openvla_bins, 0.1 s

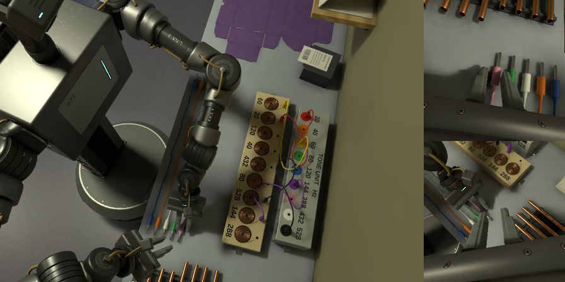R -126 273 882, 55 -1 83, 62 68 -40, 22. L -93 278 1088, -16 87 47, -97 -23 9, 22. Base. Camera 1138, 0 -36 -93

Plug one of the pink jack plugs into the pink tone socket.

128 128 128 128 128 128 51 128 129 130 128 128 128 51 128 128 128
